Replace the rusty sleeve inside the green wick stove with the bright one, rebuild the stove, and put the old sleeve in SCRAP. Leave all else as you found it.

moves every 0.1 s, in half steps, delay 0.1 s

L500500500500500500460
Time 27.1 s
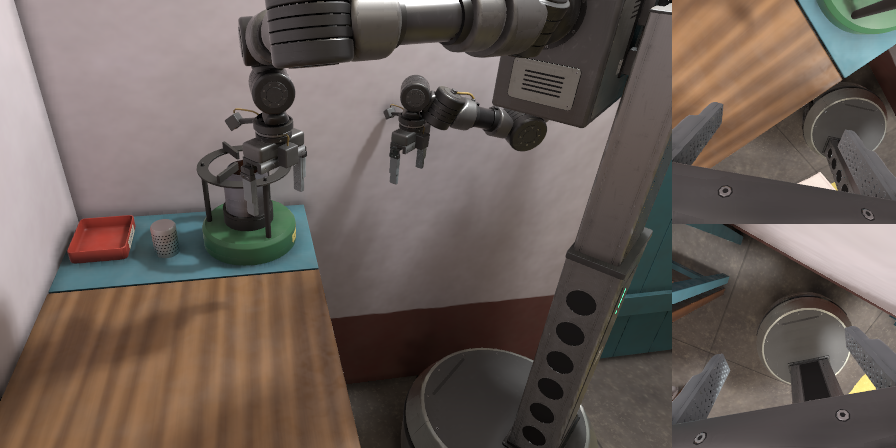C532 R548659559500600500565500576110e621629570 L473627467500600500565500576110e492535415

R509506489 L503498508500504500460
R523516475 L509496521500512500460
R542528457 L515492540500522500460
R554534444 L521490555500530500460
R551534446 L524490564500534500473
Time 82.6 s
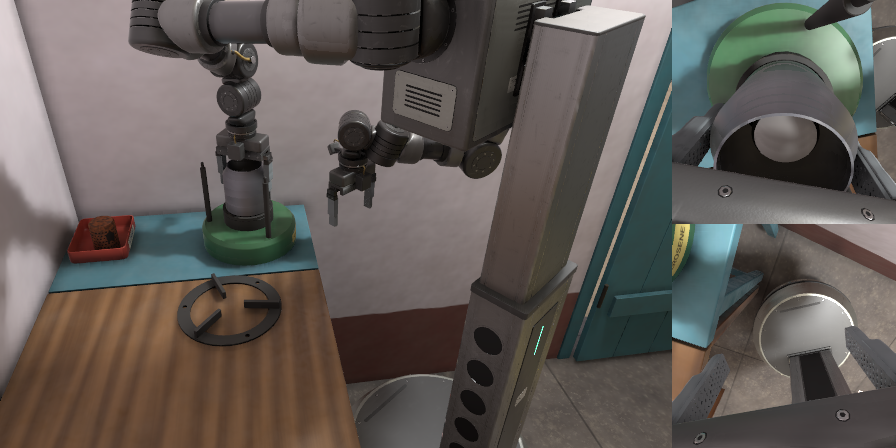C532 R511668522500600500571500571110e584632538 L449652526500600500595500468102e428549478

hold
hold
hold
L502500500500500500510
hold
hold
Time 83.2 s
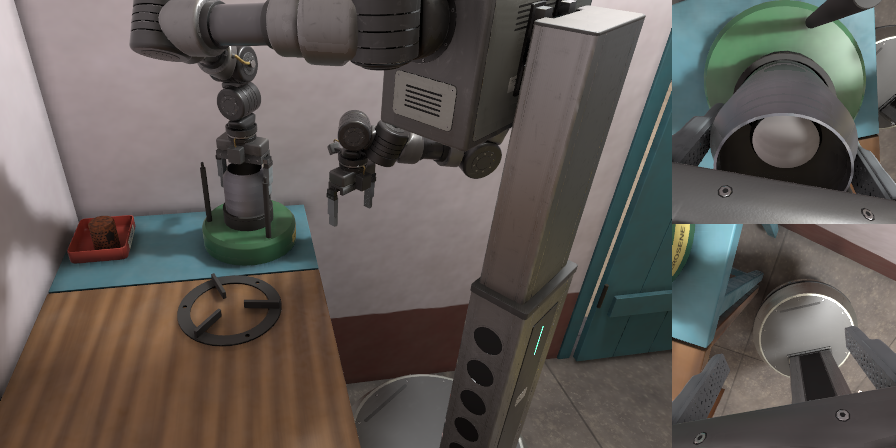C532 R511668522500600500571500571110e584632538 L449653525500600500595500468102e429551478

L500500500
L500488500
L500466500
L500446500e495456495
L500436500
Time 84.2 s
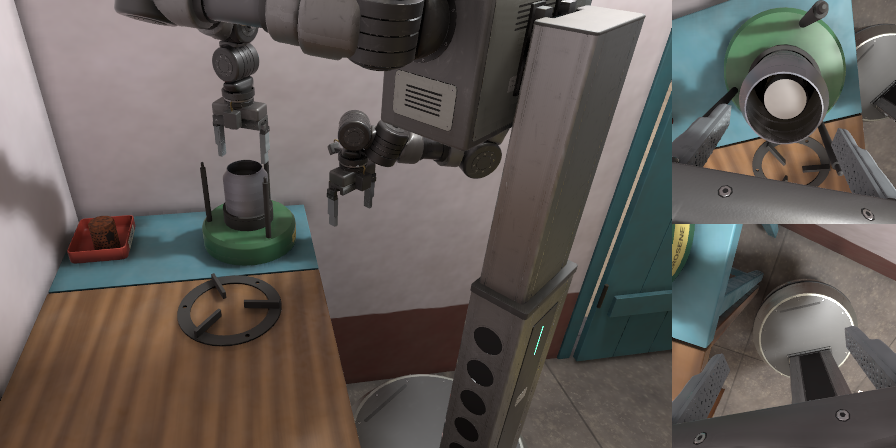C532 R511668522500600500571500571110e584632538 L448630523499600500594501467089e427536475

L490488404500508498463e479486415
L490528392498508500500
L489548396498506500500
L491556400500506500500
L491558400500506500500
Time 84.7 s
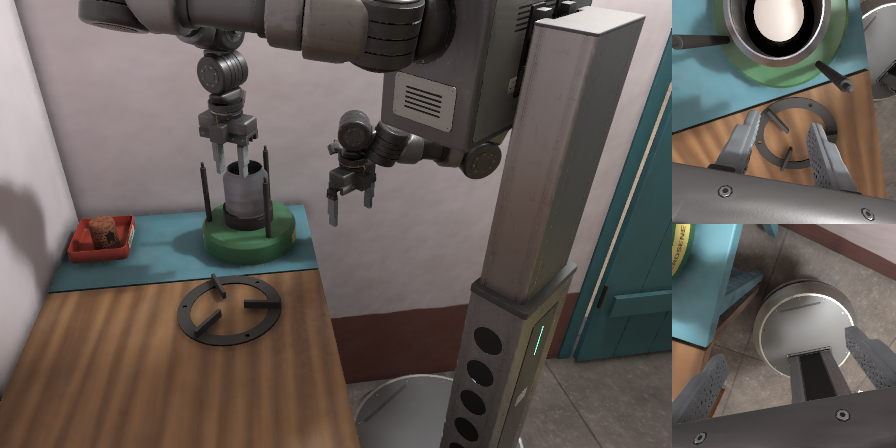C532 R511668522500600500571500571110e584633538 L446632499500600500592500461045e422534454

L491558398500506500500
L491558396500506500500
L489558398500506500500
L491558400e516530405
L490564404500506500500e522536404
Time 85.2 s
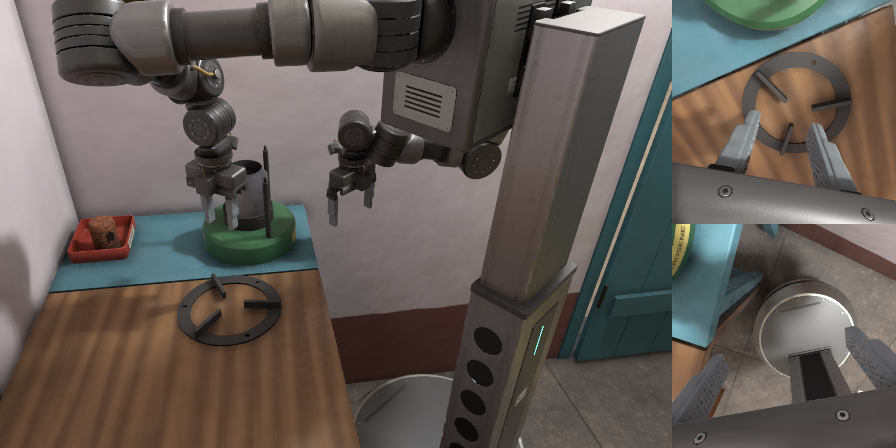C532 R511668522500600500571500571110e584633538 L443647473500600500590500456045e421545428

L491568412500506500500e526540411
L492578422500506500500e525540435
L494586439500506500500e519542460
L495582459e512540485
L499564480500504500500
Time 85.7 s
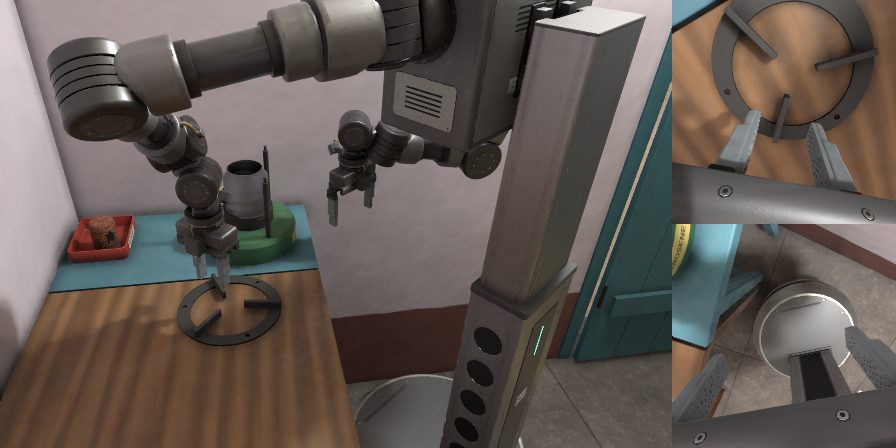C532 R511668522500600500571500571110e584633538 L442667453500600500587499451045e427555410

L499538494
hold
L500502502
hold
hold
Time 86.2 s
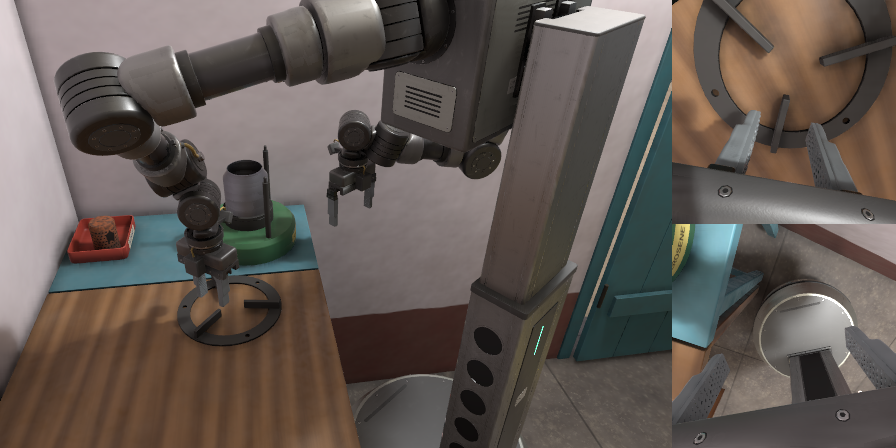C532 R511668522500600500571500571110e584633538 L441674451500600500587500450045e428559410

L502520500
L502542502500498502500
L502552500e506542513
L502546500
L502542498
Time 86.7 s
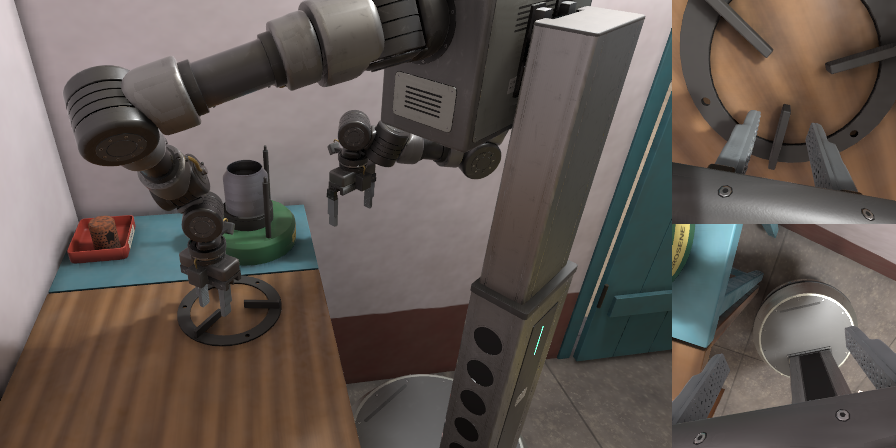C532 R511668522500600500571500571110e584633538 L442682451500600500587500451045e428564412

L500534500
L500520502
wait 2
L500498500500500500460
L500500500500500500460
L500500500500500500460
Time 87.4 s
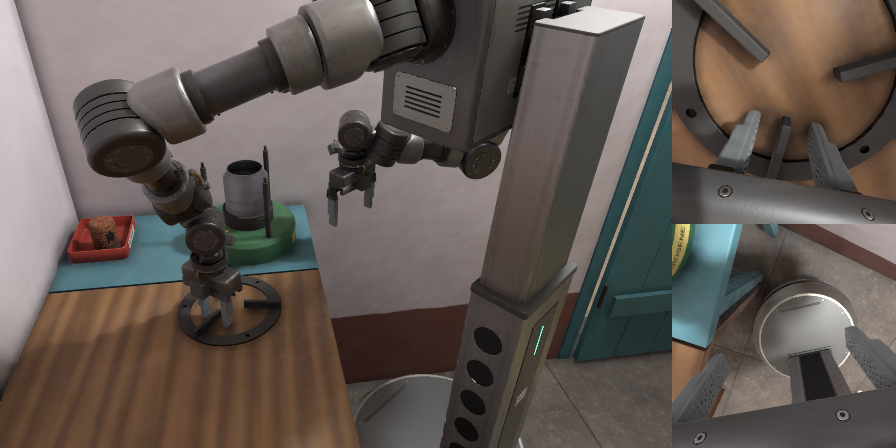C532 R511668522500600500571500571110e584633538 L442688451500600500587500451045e429569414

hold
L500500500500500500470
hold
hold
hold
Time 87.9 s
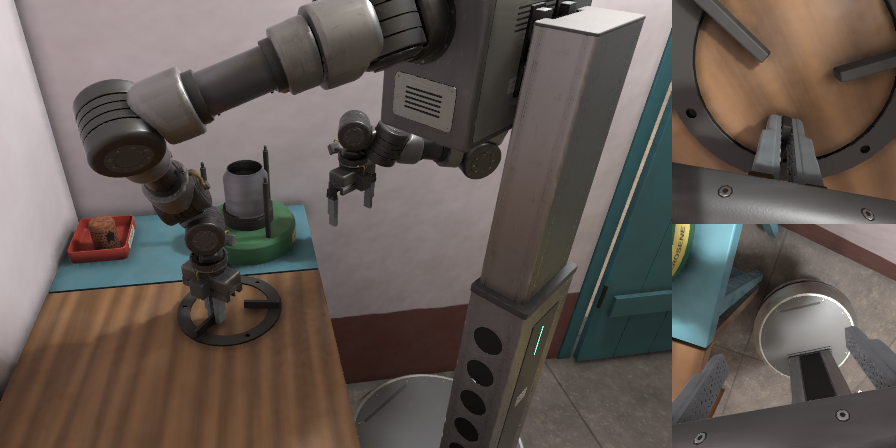C532 R511668522500600500571500571110e584633538 L442688451500600500587500451008e429569414

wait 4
L500500498
hold
hold
L500482498
L500462500
L500434502
L502410502502498498500
L502394502
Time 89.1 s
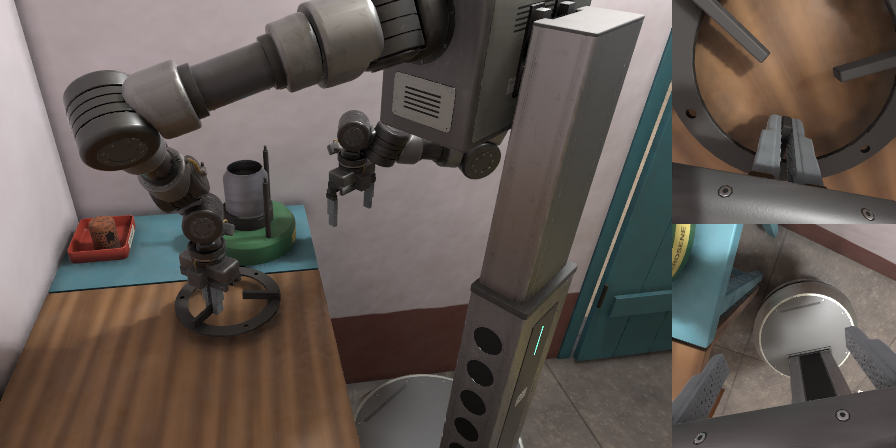C532 R511668522500600500571500571110e584633538 L441679451499600499587500451008e429565411

L502388502500496500500e503440464
L500388502e504444466
L500388502500498498500e508448467
L501390504500498498500e508452469
L503388510500496500500e505456480
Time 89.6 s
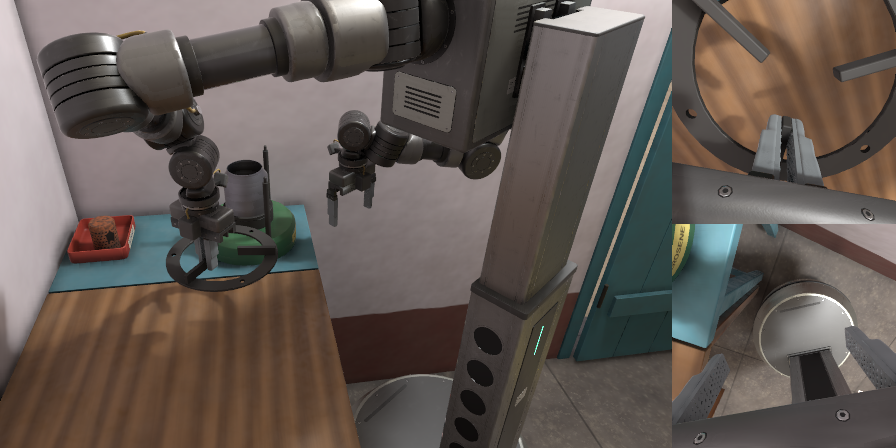C532 R511668522500600500571500571110e584633538 L441651451500600500588500453008e430551401

L502396529500496500500e495464507
Re500500500 L504406551500496500500e481462536
L504426579e468452575
L506446598500498500500e462448604
L506470608500496498500e467454619
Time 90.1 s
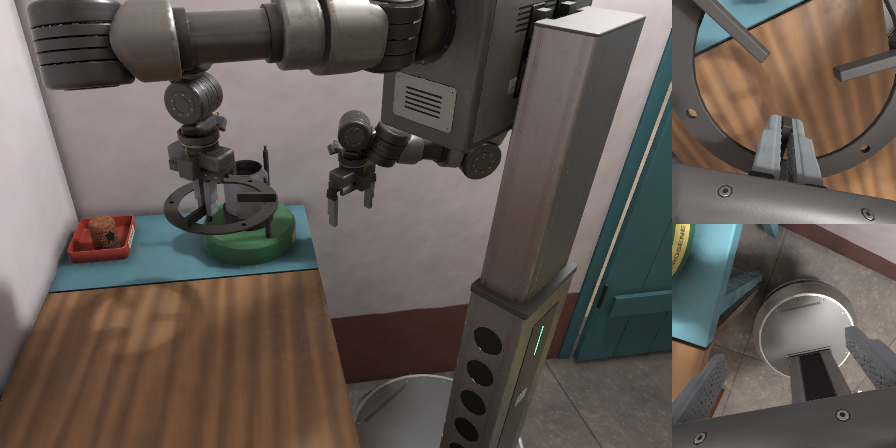C532 R511668522500600500571500571110e584633538 L442629460499600500590500456008e427540407

L506484612e475466620
L508494612502498500500e482480621
L508496612502498500500e491490618
L508498610502498500500e498496609
L506498610502498500500e503498599
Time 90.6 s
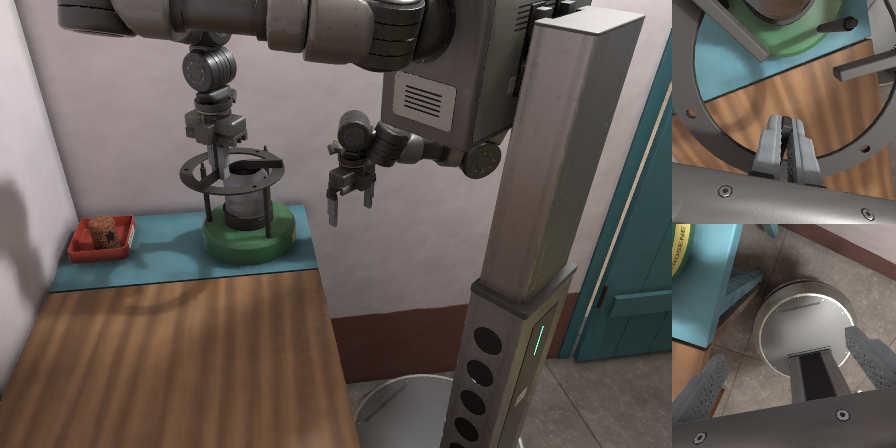C532 R511668522500600500571500571110e584632538 L443626491500600499591500459008e421532439

L506504608502498500500e508502596
L508512598502498498500e515508591
L505518569504498501500e512512562
L503520541504498501500
L500514516
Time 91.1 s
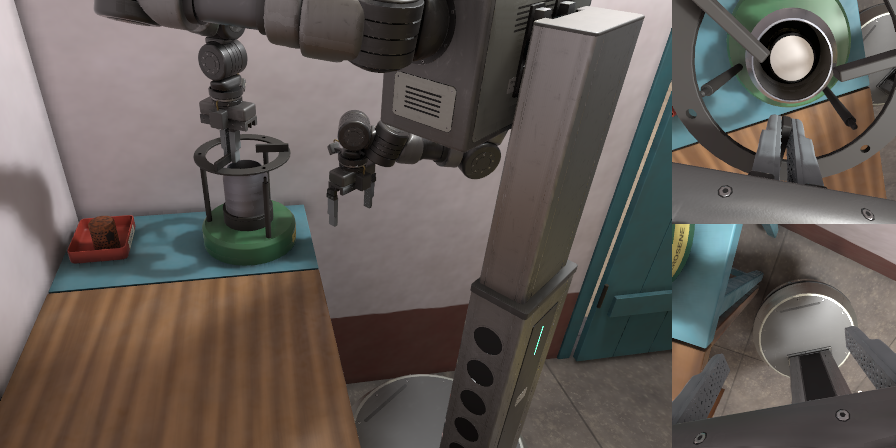C532 R511668522500600500571500571110e584633538 L444629514499600499592500460008e423534463

hold
hold
hold
hold
L502496500
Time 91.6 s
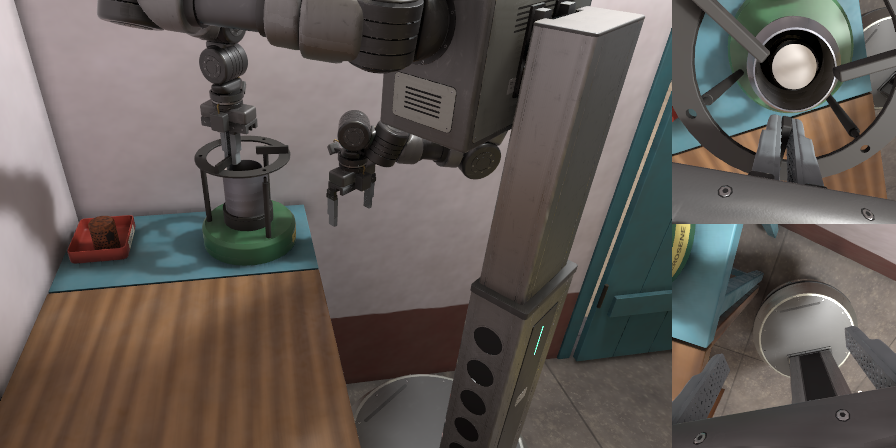C532 R511668522500600500571500571110e584633538 L444631516500600500592500461008e424535465

hold
L502494498
hold
L502496500
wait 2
L502508502
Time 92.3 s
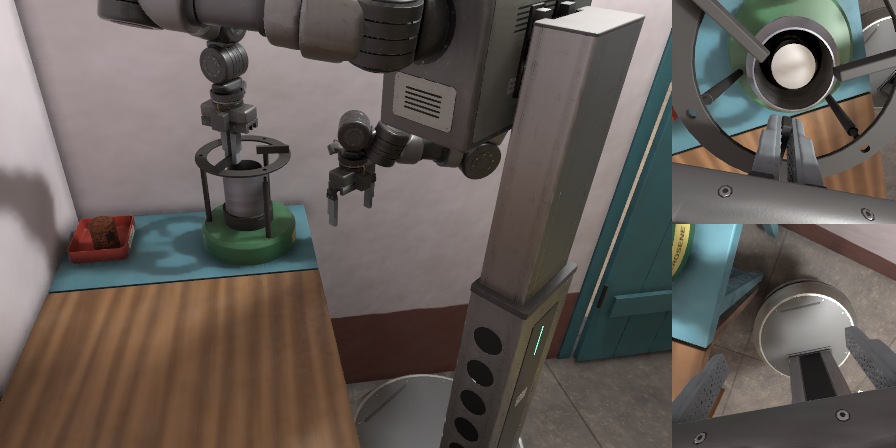C532 R511668522500600500571500571110e584633538 L444630515500600500592500461008e424535465

L504518502502500498500
L502522502
L500518500
L500516500
L502514500
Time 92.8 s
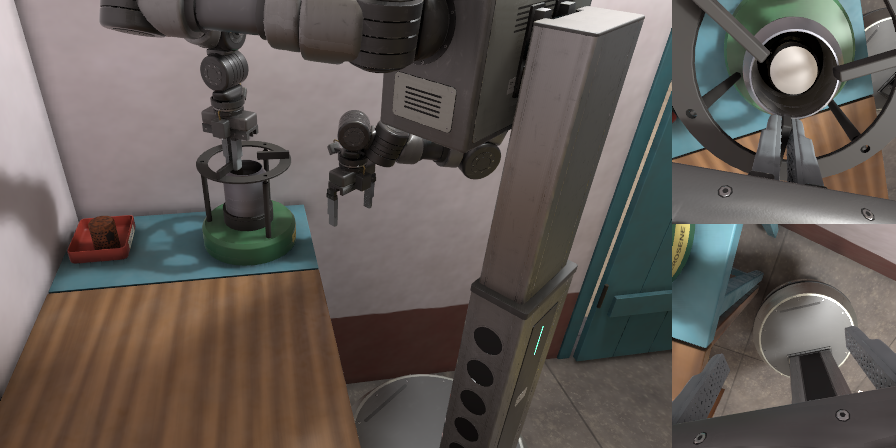C532 R511668522500600500571500571110e584633538 L444635516500600500592500461008e424539466

hold
L502500500
hold
L502498500
hold
L502500500500500500522
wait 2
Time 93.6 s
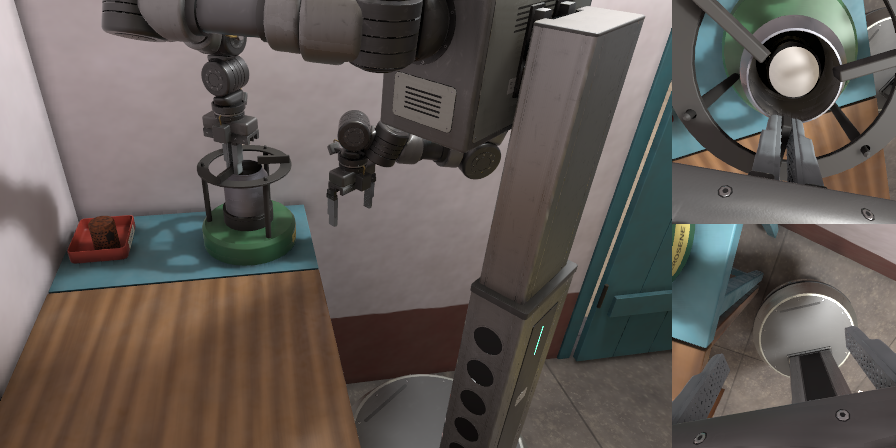C532 R511668522500600500571500571110e584633538 L445637516500600500592500461008e424540466

hold
hold
hold
L500488500
L500464500
L509436495500500500540
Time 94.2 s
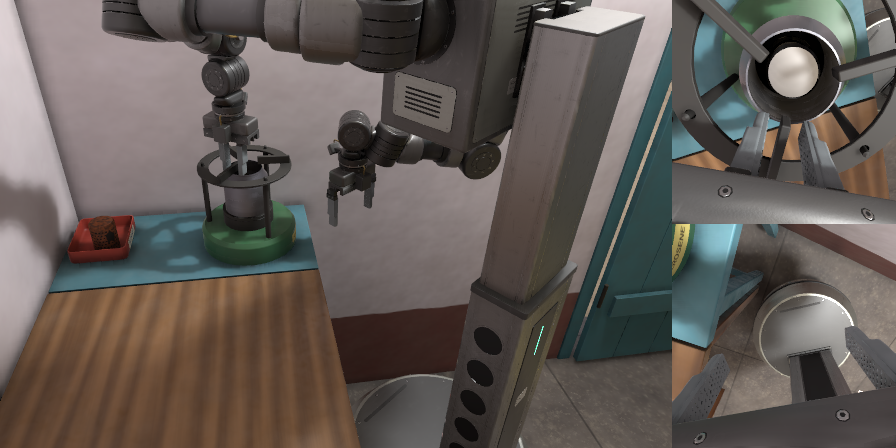C532 R511668522500600500571500571110e584633538 L445636516500600500592500461030e424540466

L526418485500500500540e502436488
L543410477500500500540e507412491
L554414471498500500540e511418495
L552430470498500500540e509442493
L539450479498500500540e507460495
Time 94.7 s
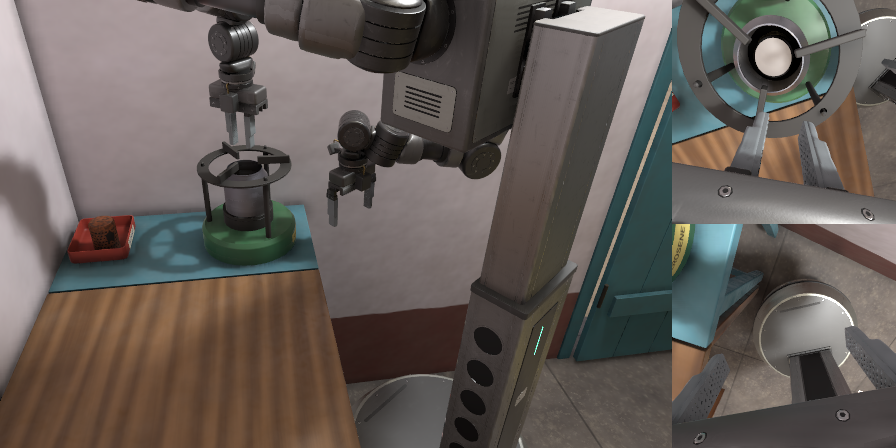C532 R511668522500600500571500571110e584633538 L451619513500600501592500461030e425523464

L522470487498500500540
L511488493500500498540
L502498498500500498540
L500500500500500500530
hold
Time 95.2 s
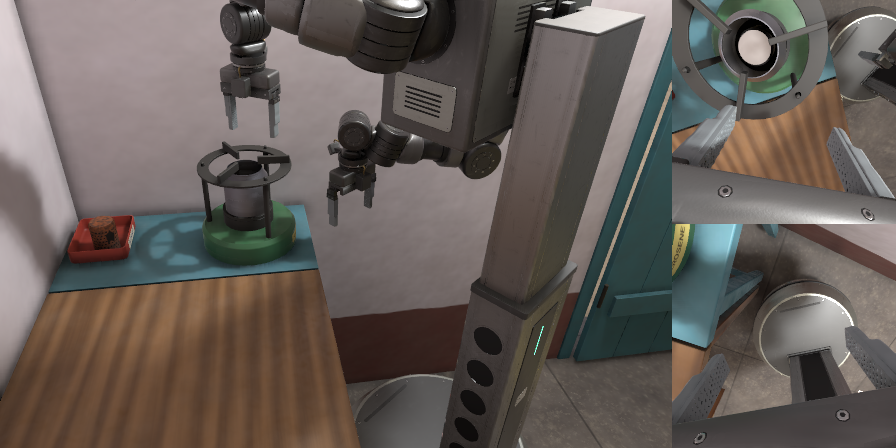C532 R511668522500600500571500571110e584633538 L458609509500600500592500461094e426518462

L502500500
hold
hold
hold
hold
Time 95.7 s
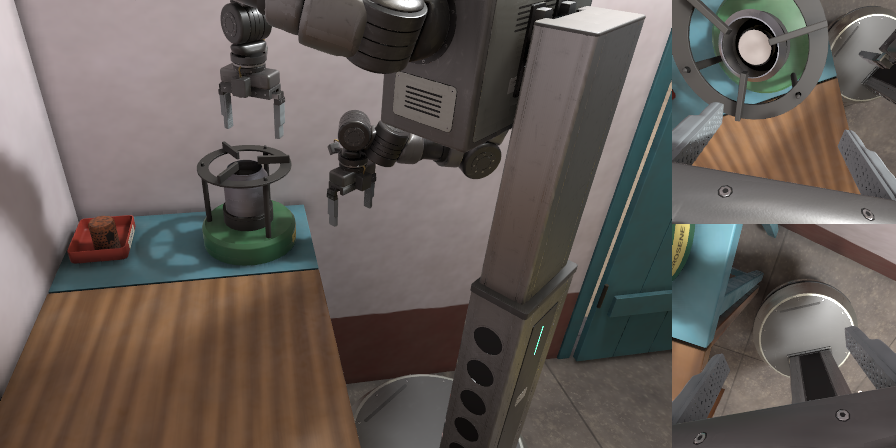C532 R511668522500600500571500571110e584633538 L458609509500600500592500461109e426518463

hold
hold
hold
hold
hold
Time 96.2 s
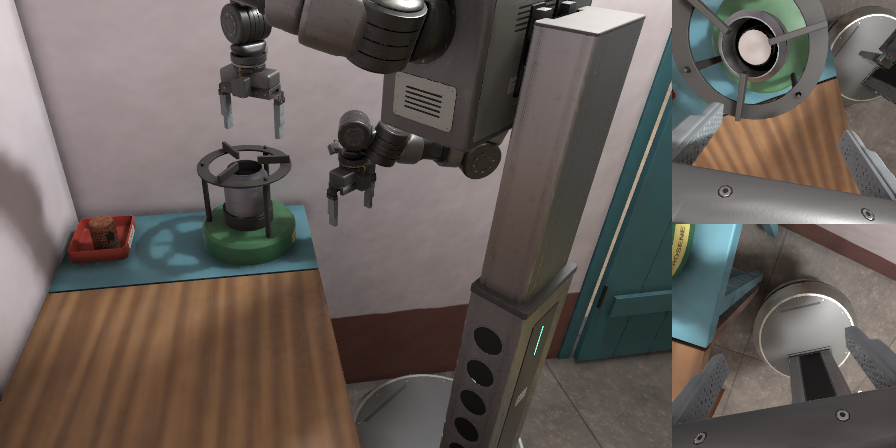C532 R511668522500600500571500571110e584633538 L458609509500600500592500461109e426518463

done
